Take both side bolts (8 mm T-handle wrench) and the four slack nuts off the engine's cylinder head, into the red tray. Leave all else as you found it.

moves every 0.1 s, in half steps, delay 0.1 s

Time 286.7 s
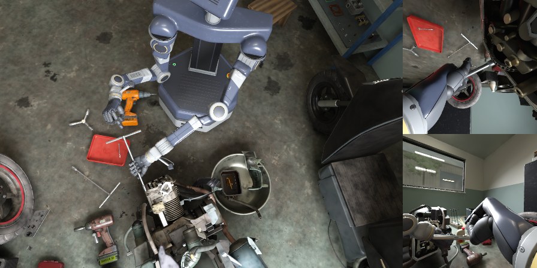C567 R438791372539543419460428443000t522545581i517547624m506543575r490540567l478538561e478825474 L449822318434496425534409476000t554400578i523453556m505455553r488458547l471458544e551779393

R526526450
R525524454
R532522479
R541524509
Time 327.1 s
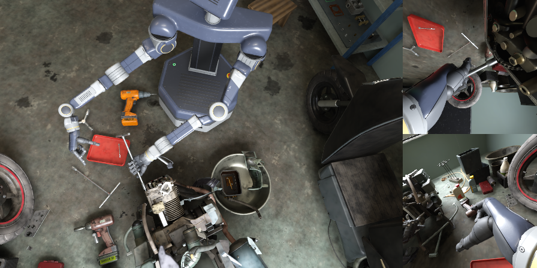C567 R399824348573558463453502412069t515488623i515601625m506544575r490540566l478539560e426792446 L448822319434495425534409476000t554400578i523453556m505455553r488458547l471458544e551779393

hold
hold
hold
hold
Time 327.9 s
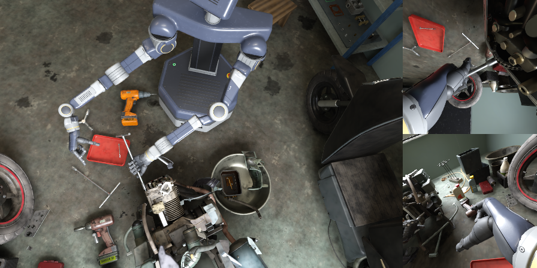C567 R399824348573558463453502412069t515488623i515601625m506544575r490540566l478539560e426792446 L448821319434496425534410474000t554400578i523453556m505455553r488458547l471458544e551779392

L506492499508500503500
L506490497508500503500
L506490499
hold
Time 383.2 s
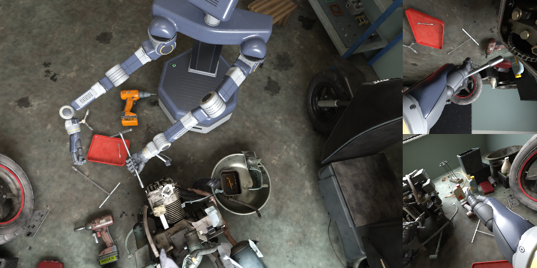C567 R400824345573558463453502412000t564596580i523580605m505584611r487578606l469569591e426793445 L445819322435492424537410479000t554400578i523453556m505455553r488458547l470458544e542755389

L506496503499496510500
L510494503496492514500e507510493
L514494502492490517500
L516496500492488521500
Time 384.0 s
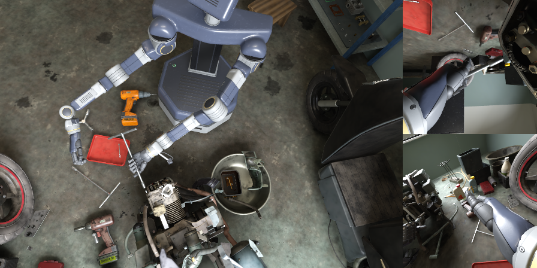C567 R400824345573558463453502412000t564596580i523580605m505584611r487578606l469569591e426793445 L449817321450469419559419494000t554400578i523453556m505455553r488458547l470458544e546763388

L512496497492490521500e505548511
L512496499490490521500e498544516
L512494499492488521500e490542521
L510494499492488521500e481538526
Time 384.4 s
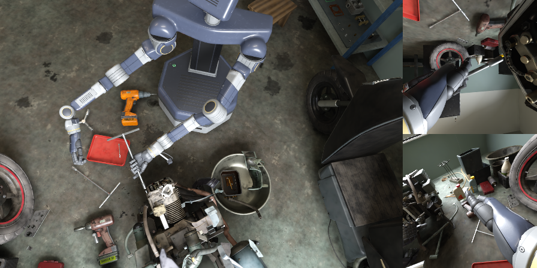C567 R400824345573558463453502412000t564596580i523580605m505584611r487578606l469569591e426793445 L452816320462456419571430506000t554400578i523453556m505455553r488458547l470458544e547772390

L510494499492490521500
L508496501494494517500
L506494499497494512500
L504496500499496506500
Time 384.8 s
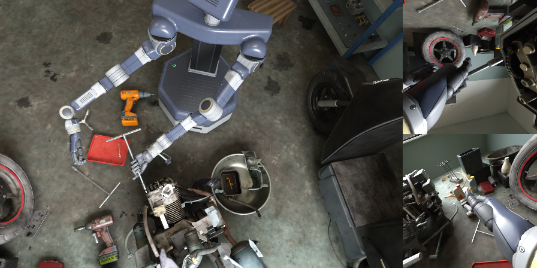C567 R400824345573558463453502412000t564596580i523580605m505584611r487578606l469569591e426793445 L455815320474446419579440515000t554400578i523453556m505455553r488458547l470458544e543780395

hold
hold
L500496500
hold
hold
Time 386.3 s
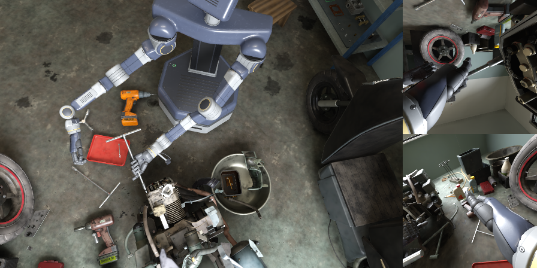C567 R400824345573558463453502412000t564596580i523580605m505584611r487578606l469569591e426793445 L455815320476446420580442516000t554400578i523453556m505455553r488458547l470458544e542781397

R517498506500496500500 L519496512502496500500 B511501492
R519498508 L521496514502496500500 B512501491
R519496510500496500500 L522496517502496502500 B513501491
R517496508 L521498514500496502500 B512501491
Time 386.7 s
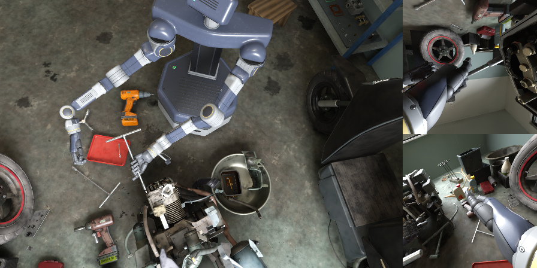C567 R400824345573558463453503412000t564596580i523580605m505584611r487578606l469569591e426796445 L455815320476446419580442515000t554400578i523453556m505455553r488458547l470458544e545779387

R515496506500496500500 L519496510 B510501493
R511498505 L513496509502498500500 B507501495
R508498503 L508496505 B504501497
hold
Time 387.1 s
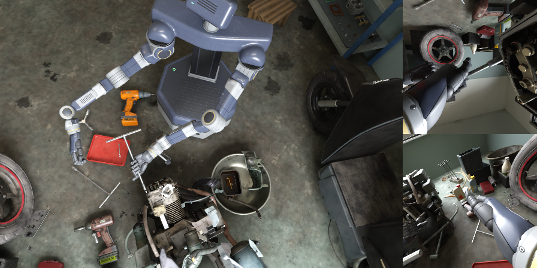C567 R400824345573558463453503412000t564596580i523580605m505584611r487578606l469569591e426797445 L455815319476446420580442515000t554400578i523453556m505455553r488458547l470458544e546778380

L502496500
hold
hold
L502500500
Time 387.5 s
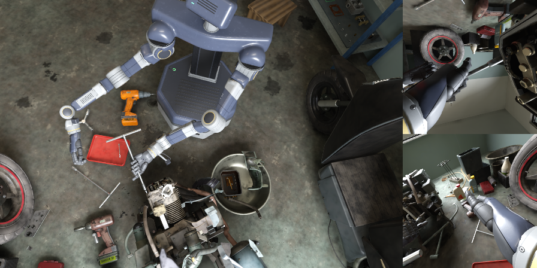C567 R400824345573558463453503412000t564596580i523580605m505584611r487578606l469569591e426797445 L455815319476446420580442516000t554400578i523453556m505455553r488458547l470458544e546778379

L502502500
L502500500
L502500498
L504500496
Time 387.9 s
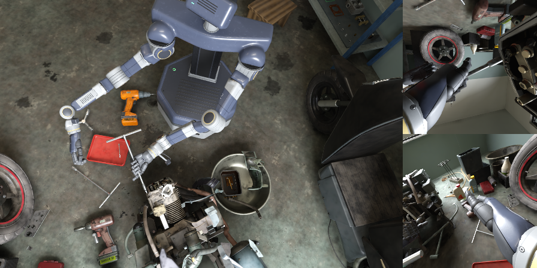C567 R400824345573558463453503412000t564596580i523580605m505584611r487578606l469569591e426797445 L455816319476446420580442516000t554400578i523453556m505455553r488458547l470458544e546779379

hold
L502498496
L502500496
hold
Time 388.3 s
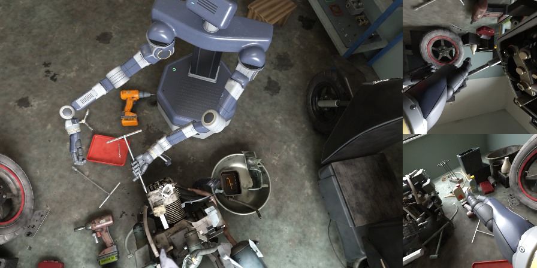C567 R400824345573558463453503412000t564596580i523580605m505584611r487578606l469569591e426797445 L455816318476446420580442516000t554400578i523453556m505455553r488458547l470458544e546779379

L502500498
L502498496
L502498496
L502498498
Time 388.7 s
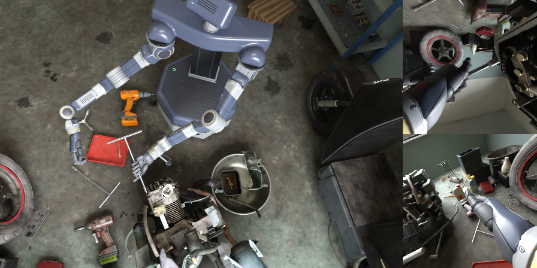C567 R400824345573558463453503412000t564596580i523580605m505584611r487578606l469569591e426797445 L456817318476446420580442515000t554400578i523453556m505455553r488458547l470458544e546779380

hold
hold
hold
L502498502498502500500
L502500504496502500500
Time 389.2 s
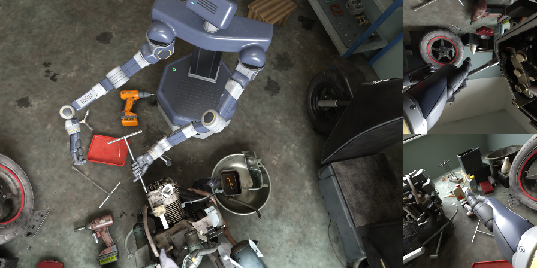C567 R400824345573558463453503412000t564596580i523580605m505584611r487578606l469569591e426797445 L456817318476446420580442516000t554400578i523453556m505455553r488458547l470458544e546779380

L501502506494502497500
L499502506494500497500
L500502504494500497500
L500502504496500498500
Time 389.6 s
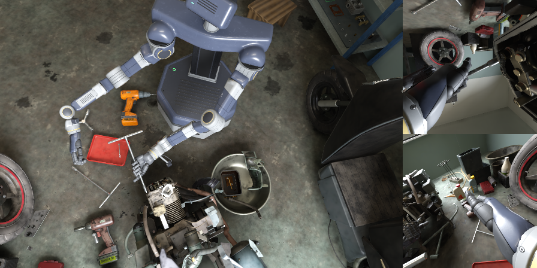C567 R400824345573558463453503412000t564596580i523580605m505584611r487578606l469569591e426797445 L456818319474442423579441518000t554400578i523453556m505455553r488458547l470458544e546780381

L500502504496500498500
L500502504
L499500506
hold
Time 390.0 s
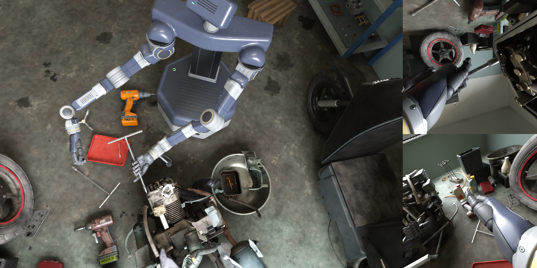C567 R400824345573558463453503412000t564596580i523580605m505584611r487578606l469569591e426797445 L455818319473441424578440519000t554400578i523453556m505455553r488458547l470458544e545781382

L499498506
L497496508
L497496508
hold
hold
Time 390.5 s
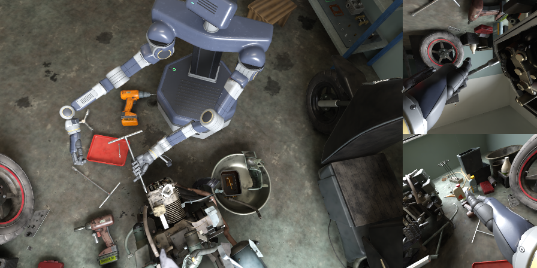C567 R400824345573558463453503412000t564596580i523580605m505584611r487578606l469569591e426797445 L455818320473440424578440520000t554400578i523453556m505455553r488458547l470458544e545781382

hold
L500496500504500502500
L502494496508500503500
L505490492511500505500
L505488490513500507500
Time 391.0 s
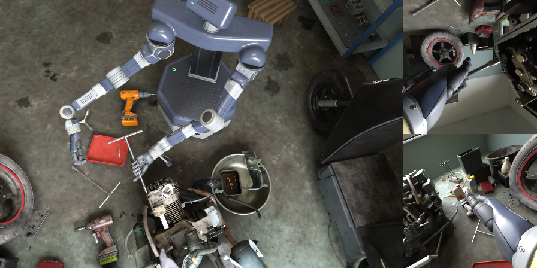C567 R400824345573558463453503412000t564596580i523580605m505584611r487578606l469569591e426797445 L455818320474442423578441518000t554400578i523453556m505455553r488458547l470458544e545781381

L505488489513500507500
L507488489513500506500
L505492492510500503500
L503494494506500503500
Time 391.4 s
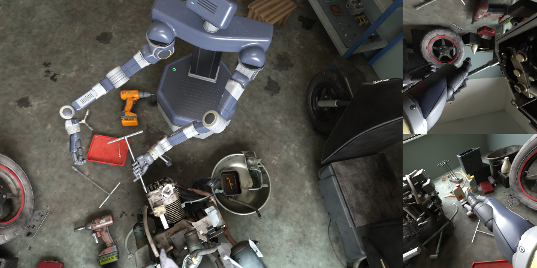C567 R400824345573558463453503412000t564596580i523580605m505584611r487578606l469569591e426797445 L456816317476447418581443513000t554400578i523453556m505455553r488458547l470458544e548779378

L502494496504500502500
hold
hold
hold
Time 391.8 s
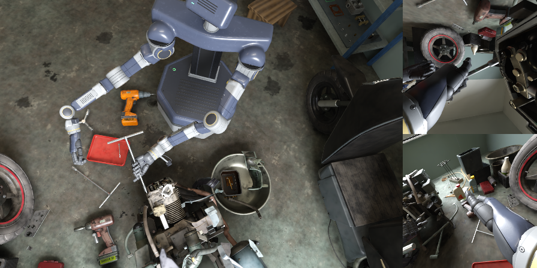C567 R400824345573558463453503412000t564596580i523580605m505584611r487578606l469569591e426797445 L457816317477449417582443512000t554400578i523453556m505455553r488458547l470458544e549778378

L502500500
hold
L500502500
L500502500
L502502502
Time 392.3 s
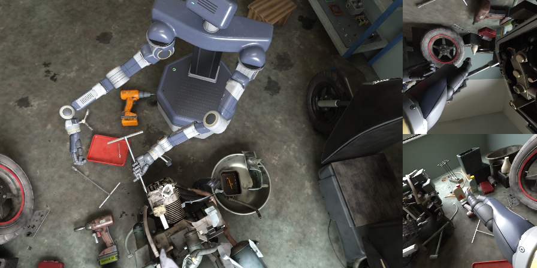C567 R400824345573558463453503412000t564596580i523580605m505584611r487578606l469569591e426797445 L456817317477449417581443512000t554400578i523453556m505455553r488458547l470458544e548778378

L502502502
hold
hold
hold
R517490506498494504500 L500500500504502498500
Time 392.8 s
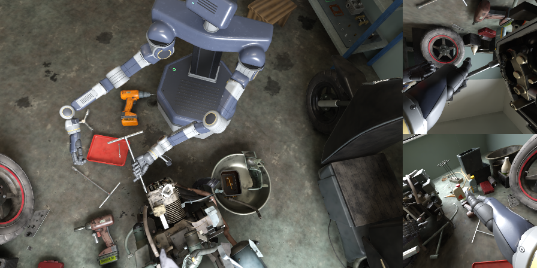C567 R400824345573558463453503412000t564596580i523580605m505584611r487578606l469569591e426797445 L456817317477449417581443512000t554400578i522453556m505455553r488458547l470458544e548779378

R535482514497486510500 L500502500507504495500
R554472520494478515500 L498502498509508489500
R568464524492472519500 L498502498510510485500
R574462526492470519500 L498504498510512483500
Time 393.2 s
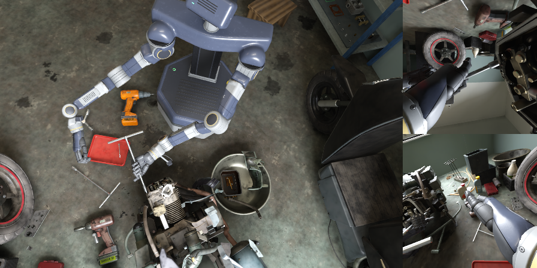C567 R407821348572561469462498408000t564596580i523580605m505584611r487578606l469569591e427800448 L456818317472453417579439508000t554400578i522453556m505455553r488458547l470458544e550777376

R575462528492470519500 L496504498512512483500
R575460528492468519500e504508519 L496504498512512483500
R576462526492468519500e500504516 L498504498512512483500
R576462526492468519500e503502510 L498504496512510483500i501497499
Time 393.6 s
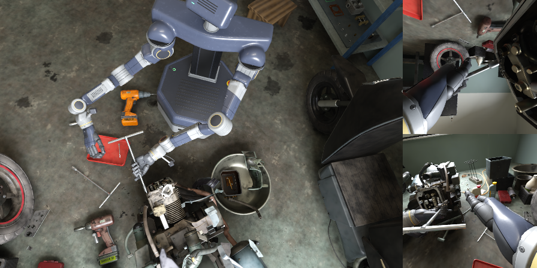C567 R423813354568571481485487402000t564596580i523580605m505584611r487578606l469569591e429803452 L454819317459463417570429497000t554400578i522453556m505455553r488458547l470458544e553771373

R577462529492470519500e503502506 L496504496512510483500
R575462528492470519500 L498504496509510487500
R576462526492468519500 L500502498507508493500
R578462527492468521500 L502500498504504496500
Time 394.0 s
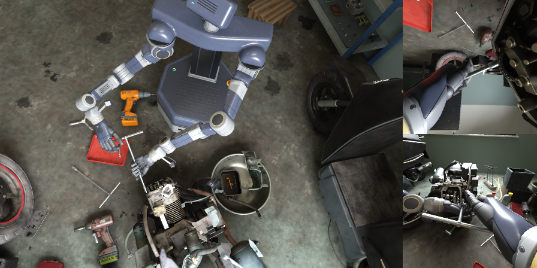C567 R439805360560580490510481402000t564596580i523580605m505584611r487578606l469569591e430804455 L452820317450474418560421488000t554400578i523453556m505455553r488458547l470458544e554766371

R576464526492470519500
R560470523494476515500
R542478517495484510500
R523488509498492504500e492494499
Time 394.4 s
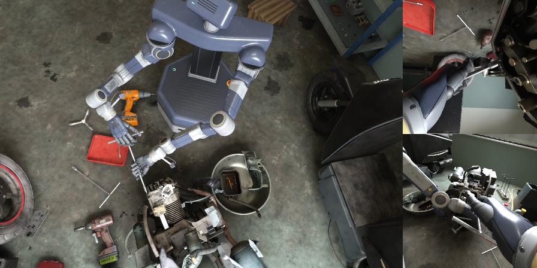C567 R454798366548587497534479408000t564596580i523580605m505584611r487578606l469569591e429803453 L452820317448476418558420486000t554400578i523453556m505455553r488458547l470458544e554764370

Re494494501
hold
R502498500500500500500
hold
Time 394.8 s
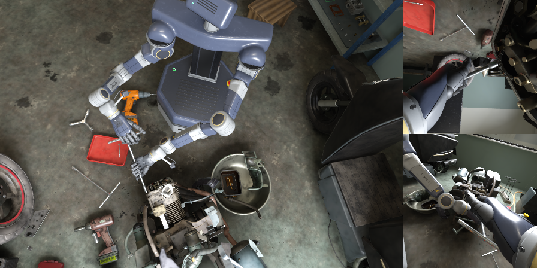C567 R457797367547588498537478410000t564596580i523580605m505584611r487578606l469569591e428802453 L452820317448476418558420486000t554400578i523453556m505455553r488458547l470458544e554764370

hold
R506510501
R514524502500500498500
R522540502502502496500
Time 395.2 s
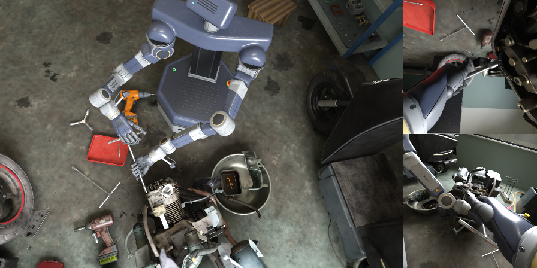C567 R458799367547588498538478410000t564596580i523580605m505584611r487578606l469569591e429803453 L452820317448476418558420486000t554400578i523453556m505455553r488458547l470458544e554764370

R528550503503504494500
R528550505503504494500
R523542509
R515528510
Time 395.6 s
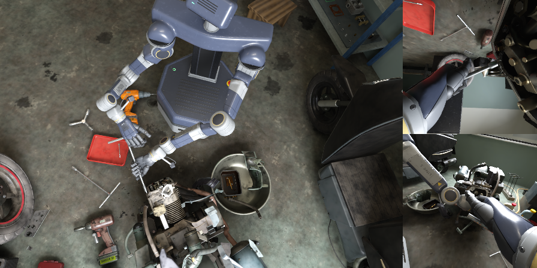C567 R463809368551586499535479409000t564596580i523580605m505584611r487578606l469569591e436809456 L452820317448476418558420486000t554400578i523453556m505455553r488458547l470458544e554764370

R505514511
R499504506500500500500
R500500502
hold
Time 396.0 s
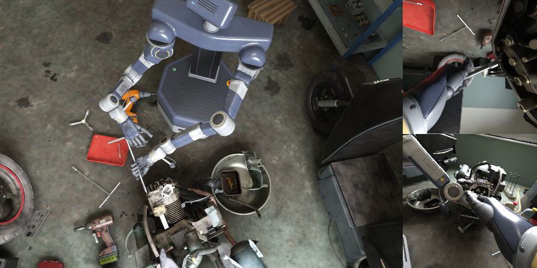C567 R464812370551586499534479409000t564596580i523580605m505584611r487578606l469569591e440812459 L452820317448476418558420486000t554400578i523453556m505455553r488458547l470458544e554764370

Ri499489494m500488493r501488494l501491495
Ri499487493m500486492r501486492l501489493
Ri500488492m500486492r500487492l501490493
Ri500490491m500488490r500489490l501492492
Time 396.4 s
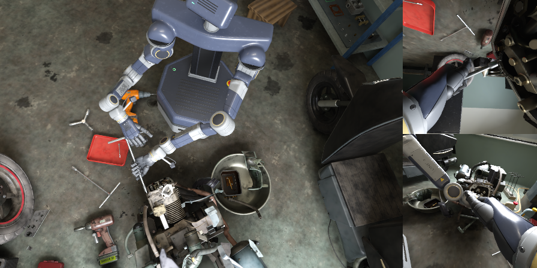C567 R464812370551586499535479409000t564596580i522569599m505572604r488566599l470559585e440812459 L452820317448476418558420486000t554400578i523453556m505455553r488458547l470458544e554764370

Ri500491491m500490490r500491490l501493491
Ri500492490m500491489r500492489l501494491
Ri500494490m500493489r500494489l500496491
Ri500494490m501493489r501494489l500496491
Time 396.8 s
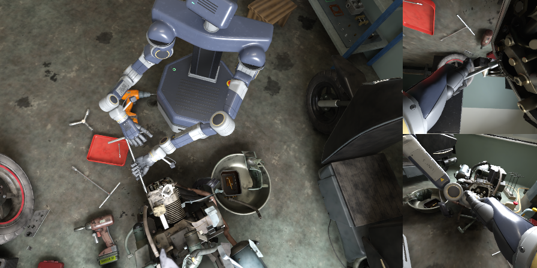C567 R464812370551586499535479409000t564596580i523558586m505558591r487554585l471550574e440812458 L452820317448476418558420486000t554400578i523453556m505455553r488458547l470458544e554764370

Ri500494489m500493488r500494489l500496491
Ri500494489m500494488r500494488l500496491
Ri500500501r500497493
Rt499501500i500500499m500500499r500501500l501500500
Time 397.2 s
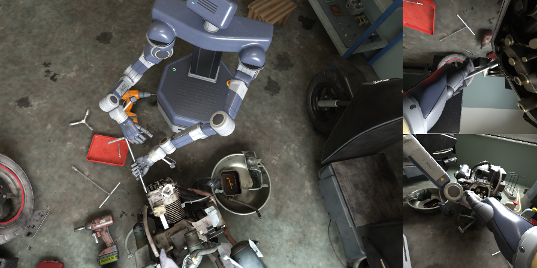C567 R464812370551586499535479409000t564596580i522550573m505550575r488547570l471545562e440812458 L452820316448476418559420486000t554400578i523453556m505455553r488458547l470458544e554764370

Rt497502499i500500499m500500499r500500499l500501500
Ri500500498r500500499l499500500
Ri500500498r500500499
Rt497501500i500500498m500500498r500500498l500500499
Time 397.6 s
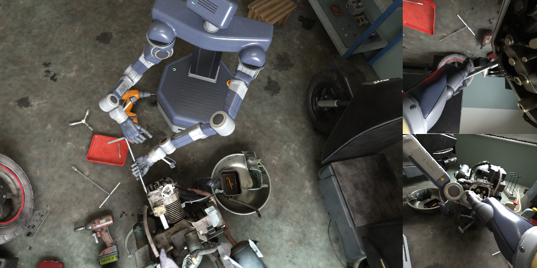C567 R464812370551586499535479409000t562597579i522551573m505550573r488547569l470545561e440812459 L452820316448476418559420486000t554400578i523453556m505455553r488458547l470458544e554764370

Rt496501500m500500498
Ri500500498m500500498
Rt496501499i500500498m500500498r500500498l500500499
Rt497501499i500500498m500500498
Rt497501499i500500498m500500498r500500498
Ri500500498m500500498r500500498l500500499
Ri500500498m500500498
Ri500500498m500500498r500500498
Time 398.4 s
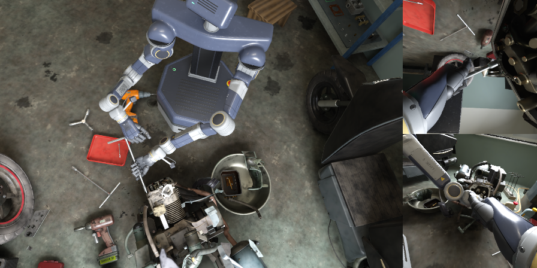C567 R464812370551586499535479409000t554600578i522550569m505550568r488547564l471545559e440812459 L452820316448477418559420486000t554400578i523453556m505455553r488458547l470458544e554764370

Ri500500498m500500498l500500499
hold
Ri500500498r500500499
R500498500500500502500m500500498
R496504502495494511500i500500497m500500497r500500497l500500499
R494510501489486523500
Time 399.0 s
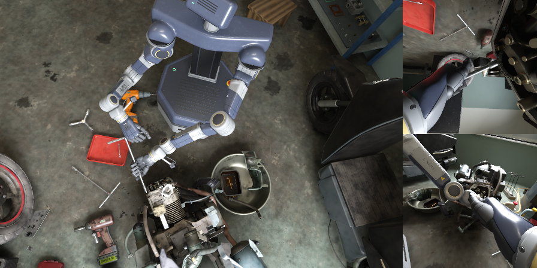C567 R464812370549587499535478409000t554600578i522550566m505550565r488547562l471545558e440812459 L452820316448477418559420486000t554400578i523453556m505455553r488458547l470458544e554764370

R490512501487482529500i500500497m500501497l500500499
R490510499487482531500t503499501m500500498e482488500
R490510499487482531500i501500498r500501499e482488500
R490510499487482529500i501501498m500501497r500501498e486490498 L504504502
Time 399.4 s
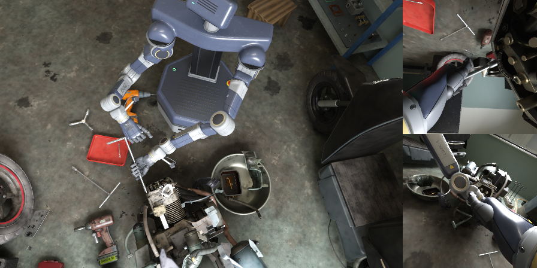C567 R461815370531595495551479417000t556599578i522550563m505549563r488547560l471545558e438811459 L452820316448477418559420486000t554400578i523453556m505455553r488458547l470458544e554764370

R494506499492488521500i500501498
R498500500497494512500i500501496m500501496r499501497l500501498
Rt499501500m500501496r499501497
Rt498501499i500501496m500501496r500501497
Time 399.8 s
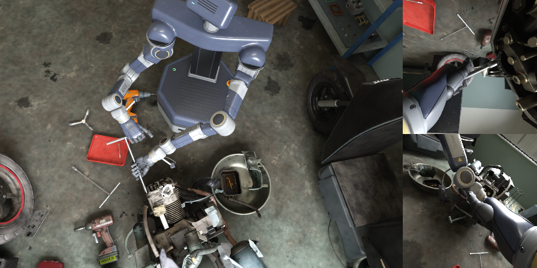C567 R459817369521598492558481421000t558599579i523550561m505548561r488546559l471544558e436810459 L452819316448477418559421485000t554400578i523453556m505455553r488458547l470458544e554764370

Ri500501496m500501496r500501496l499501497
Rm500502496
Ri500501496m500502496
R500498500m500502496r500501496
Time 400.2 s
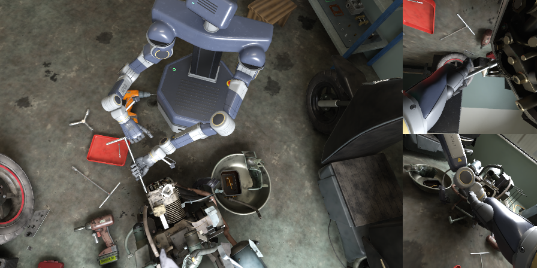C567 R459817369521597492558481421000t556599578i523549559m505547558r488546558l471543557e436810459 L452819316448477418559420485000t554400578i523453556m505455553r488458547l470458544e554764370

Ri500501496m500502496
R500500500495494510500m500502496l500501497
R498502500492492515500m500502496 L504504504500502500500
R496504502492490519500
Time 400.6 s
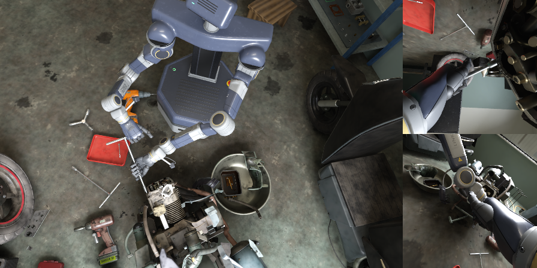C567 R459817369520598492559481422000t556599578i523547558m505546555r488545557l471543557e436809458 L452819316449477417559420486000t554400578i523453556m505455553r488458547l470458544e554764370

R494506501489488525500 L504504502
R492508501487484529500 L504502502
R492508501487484531500r499502495
R490508501486484533500 L502502502
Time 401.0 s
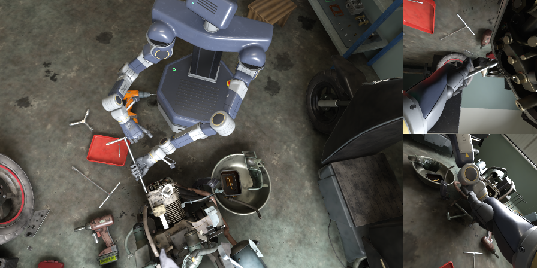C567 R457818369511599488566484427000t556599578i523547557m505545554r488544558l472542558e435809459 L452819316449477417559420485000t554400578i523453556m505455553r488458547l470458544e554764370

R492506499487484531500t501500501
R492504499487486527500t503499501r500501496l499500498
R492502499489488523500t505498501i501502498 L500496502
R492502499490488521500t505498501
